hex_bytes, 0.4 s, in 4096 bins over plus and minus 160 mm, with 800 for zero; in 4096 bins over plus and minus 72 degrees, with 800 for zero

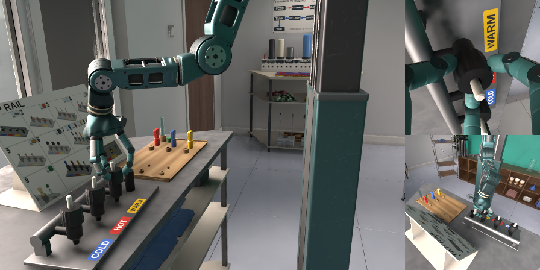R -234 338 822, 19 96 -22, 62 -29 -73, 38, tips 0 -27 152, 23 14 152, -24 14 152. Base. Camera 439, -1 29 96, 100 3 0

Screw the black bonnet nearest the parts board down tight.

80E800806807667D0CD8C8008317EA7C37D97DE83F7E07DB800800800
